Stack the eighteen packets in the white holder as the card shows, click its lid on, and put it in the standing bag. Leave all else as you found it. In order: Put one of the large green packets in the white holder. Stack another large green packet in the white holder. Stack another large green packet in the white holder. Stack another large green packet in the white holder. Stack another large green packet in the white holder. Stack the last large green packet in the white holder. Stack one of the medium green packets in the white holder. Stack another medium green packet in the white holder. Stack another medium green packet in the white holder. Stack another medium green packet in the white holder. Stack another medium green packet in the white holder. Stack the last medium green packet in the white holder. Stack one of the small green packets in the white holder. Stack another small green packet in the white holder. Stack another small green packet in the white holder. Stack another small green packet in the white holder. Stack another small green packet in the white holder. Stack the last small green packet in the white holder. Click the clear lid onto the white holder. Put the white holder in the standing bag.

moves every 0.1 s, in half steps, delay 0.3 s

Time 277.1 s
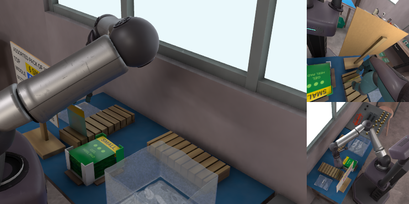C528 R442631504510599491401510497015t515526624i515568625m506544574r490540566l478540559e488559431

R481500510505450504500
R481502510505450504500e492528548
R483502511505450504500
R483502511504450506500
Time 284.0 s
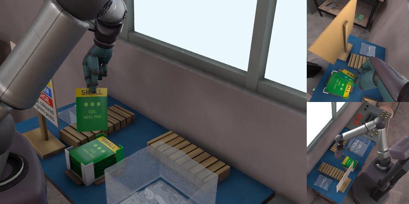C528 R454617494501589454452541578000t515539624i517554624m506545565r490542558l478541552e467531415

R509496493492552488500
R509496493492550488500
R509496493492550488500
R507498492492550488500
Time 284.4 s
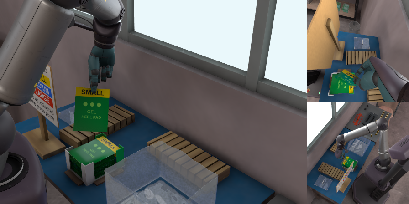C528 R455617494493587450478547585000t515539624i517554624m506545565r490542558l478541552e460526415

R507498492492552488500e464482505
R507498492492552488500
R509496493492552488500
R509496493492550488500
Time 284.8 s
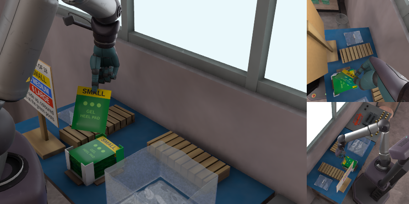C528 R456616493484585449505552585000t515539624i517554624m506545565r490542558l478541552e452521416

R509496493492550488500
R508500490492550488500
R508514490492546488500
R505528491494542489500
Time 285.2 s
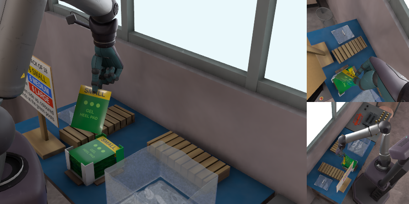C528 R457616492475584451532555577000t515539624i517554624m506545565r490542558l478541552e447519417

R505538493495530492500
R501540496t501506498i500496499
R501530496
hold
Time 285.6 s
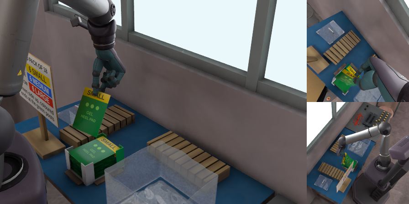C528 R458619491468583455553555564000t515539624i517554624m506545565r490542558l478541552e443518419

hold
R499500497502500501500
hold
hold
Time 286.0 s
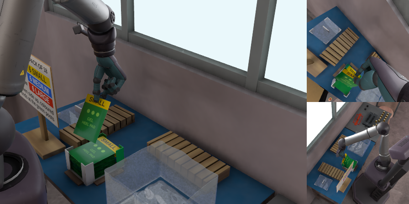C528 R458623491467583456557555561000t516540624i516554625m506545564r490542558l478541552e445519421

R504506489505498504500
R510516478508494507500
R521530463
R524540454
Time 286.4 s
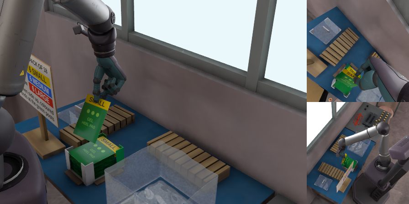C528 R458624491467583456557555561000t516540624i516554625m506545564r490542558l478541552e445519421

R517540455
R505532464
R493520474
R484512479
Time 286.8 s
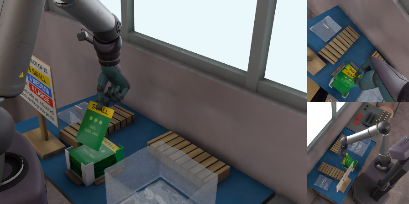C528 R461628486465584458553555564000t516540624i516554625m506545564r490542558l478541552e446519419

R479504483
R475502486
R477500487500502500500
R480500484500506500500
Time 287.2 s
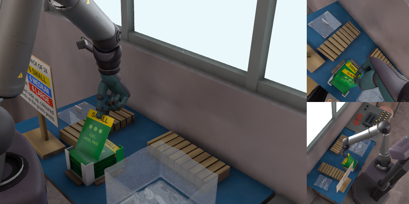C528 R461632482465584458553555565000t516540624i516554625m506545564r490542558l478541552e446519418

R488498476500514500500
R496498471500522500500
R499498470500524500500
R501498475500522500500
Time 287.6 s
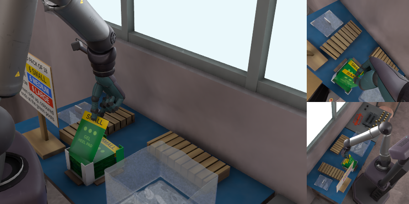C528 R457632480464584458554555564000t516540624i516554625m506545564r490542558l478541552e444518417

R500498483500516500500
R502498490
hold
hold
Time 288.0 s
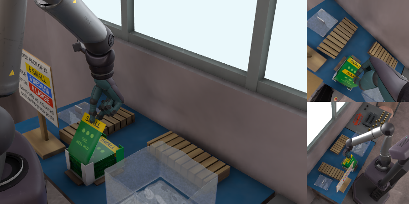C528 R457632477460584463562555557000t516540624i516554625m506545564r490542558l478541552e439516415

hold
R499504497503500497500t500503499
R500512500504498495500t500501500i500499500
R507520505507498492500t500499500i500501500e516504504
R513530511508498490500t500497500i499503500e526508510
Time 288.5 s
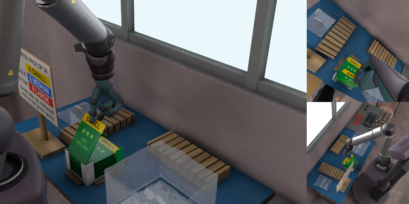C528 R457632476459584464563555555000t516540624i516554625m506545564r490542558l478541552e438516415

R518538515510498491500t500495500i499505500e532512517
R521544519511498489500t500487500i499512500m500500502r500500502l500498502e532514523
R521548519511498487500t500490500m500497505l501498503
R520554516511498487500m500498505r500499506l501498503
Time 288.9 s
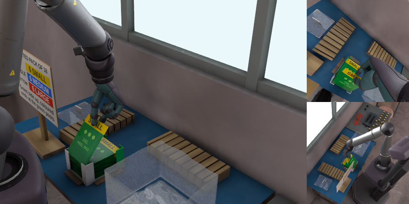C528 R459636477462587467565550557000t515537624i516556625m506545564r490542558l478541552e440516415

R515554512511498487500m500500503l500500505
R510554508511498489500m500500502r500499505l500500504
R507548505511498489500t500499501m500500502r500500502
R504540501510498491500m500499503r500500502
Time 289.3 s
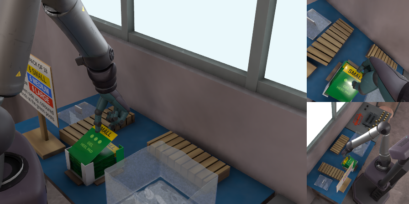C528 R462644481468590471567543560013t515527624i515568625m506543569r490541562l479539555e445518419

R505528504m500500502l500500501
R508518507504500495500m500500502
R512510509m500501502
R512504509504500495500
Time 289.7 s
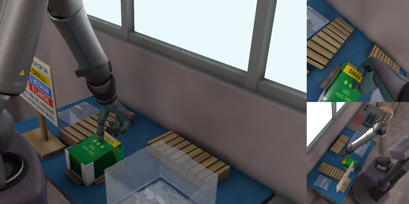C528 R464651482473593476569536563014t515526625i515568625m507542572r490541565l479539559e447520426

R508490507
R502478507
R493462525504500500500
R481456549506500502500
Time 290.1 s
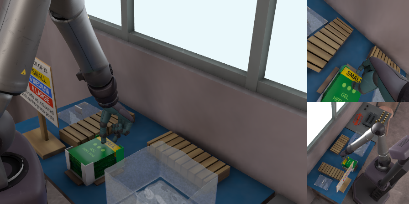C528 R466653484475594478569533564014t515526625i515568625m507543574r490541566l478539560e447521429

R467464580509498504500
R457480601511498504500
R449494615513496505500
R448502619513496505500e515528568
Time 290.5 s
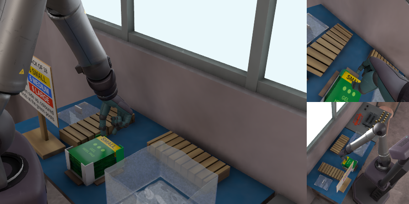C528 R464648489475595480569532565015t515526625i515568625m507543574r490541566l478539560e446520427

R446506618513498505500e512530569
R444508613513498505500
R441510610513498505500
R440512606514498503500
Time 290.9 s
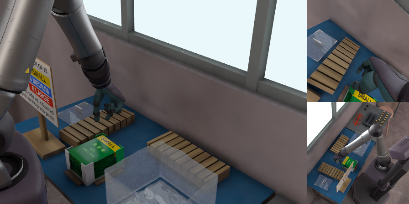C528 R457647507473595485567529568014t515526625i515568625m507543574r490541566l478539560e447523435

R438514600514498503500
R437514598514498503500
R434514593513498505500
R435516591513496505500
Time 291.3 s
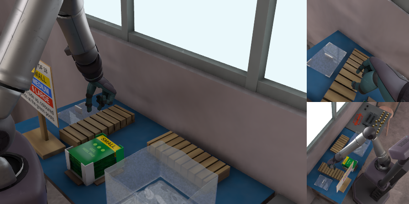C528 R448649525471595491566526571014t515526625i515568625m507543574r490541566l478539560e447528446

R435516586513496505500e476536562
R439516580512498502500e475534559
R450512562510498502500e478528547
R464508544507500503500
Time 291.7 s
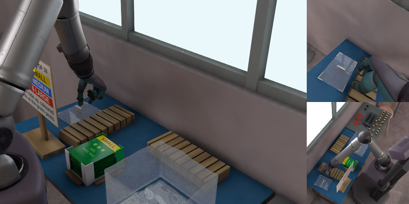C528 R438652541469595497564523573014t515526625i515568625m507543574r490541566l478539560e443532457

R480504524
hold
hold
R498498499
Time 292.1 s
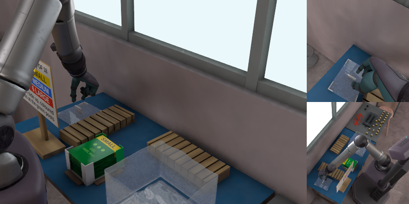C528 R430654551467594501563521575014t515526625i515568625m507543574r490541566l478539560e440537465

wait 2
Re508504501
R499500497e529512496
Re554522493
Re573532489
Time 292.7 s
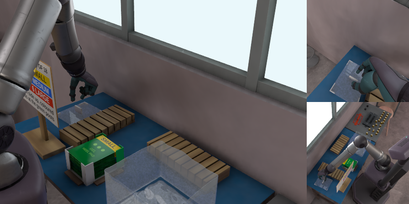C528 R429654552467594502563521575014t515526625i515568625m507543574r490541566l478539560e440538466

Re582538488
Re587546486
Re589556485
Re591566486
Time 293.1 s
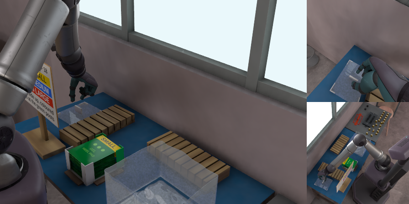C528 R429654552467594502563521575014t515526625i515568625m507543574r490541566l478539560e446540465

Re591578486
Re589588485
Re587600486
Re583610485
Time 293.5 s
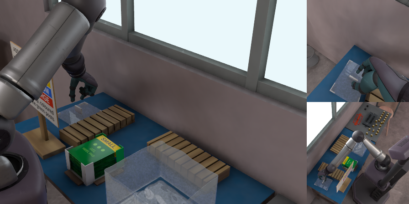C528 R429655552467594502563521575014t515526625i515568625m507543574r490541566l478539560e460548463

R501496498e573620489
Re564628488
R501496498e551622490
Re533590493
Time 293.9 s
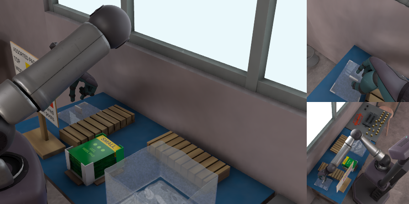C528 R429654552467594502563521575014t515526625i515568625m507543574r490541566l478539560e474563460

hold
hold
hold
hold
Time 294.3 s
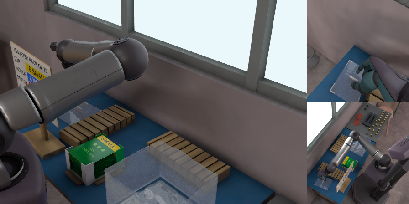C528 R429654552467594502563521575014t515526625i515568625m507543574r490541566l478539560e482581459

hold
R498498499 B500499500
R497498503 B499497500
R495498507 B499495500
R494498510 B499494500
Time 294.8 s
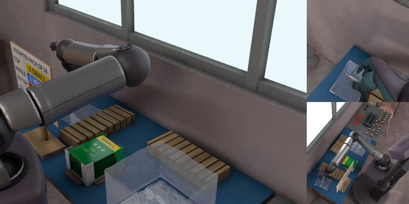C528 R429654552467594502563521575014t515526625i515568625m507543574r490541566l478539560e483584458

R492498516 B499492500
R490498522 B499491500
R489498524 B499489500
R487498527 B498488500
